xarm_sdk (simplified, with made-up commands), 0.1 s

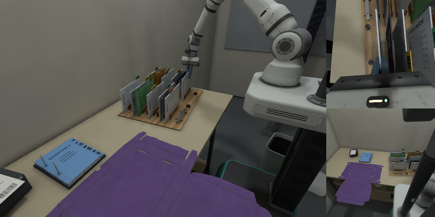R 547 -97 138, -5 42 -91, 99 12 0, 3. Base. Camera 125 904 535, 46 -73 -51, -86 -51 -3
arm.set_servo_cartesian([547.3, -96.8, 137.5, 179.8, -24.7, 97.1])
arm.set_gripper_position(27)
base.move(0.0, 0.0, 0.0)

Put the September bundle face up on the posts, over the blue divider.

arm.set_servo_cartesian([546.5, -96.5, 183.3, 179.5, -24.7, 97.3])
arm.set_gripper_position(0)
base.move(0.1, 0.0, 0.0)
